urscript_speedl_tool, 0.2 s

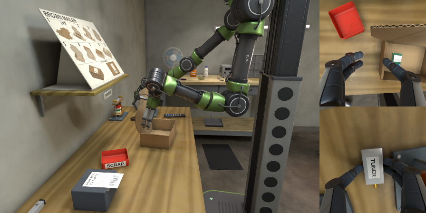R -158 479 1562, 3 99 14, 99 0 -17, 47, tips 0 -32 146, 12 32 147, -12 33 147. L -58 347 896, -25 97 6, 22 0 97, 44, tips 0 31 145, 12 -30 146, -12 -30 146. Base. Camera 498, 0 28 96, 100 1 0

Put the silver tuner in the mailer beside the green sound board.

speedl(in_tool([0.007, -0.010, -0.047, 0.00, 0.00, 0.00]), a=5) # right
rq_move(199) # right
set_thumb([0.000, 0.022, 0.000]) # right
set_index([0.000, -0.025, 0.000]) # right
set_middle([0.000, -0.005, -0.001]) # right
speedl(in_tool([0.000, 0.000, 0.000, 0.00, 0.00, 0.00]), a=5) # left
rq_move(166) # left
set_thumb([0.000, 0.000, 0.000]) # left
set_index([0.000, 0.000, 0.000]) # left
set_middle([0.000, 0.000, 0.000]) # left
set_base([0.000, 0.000, 0.00])
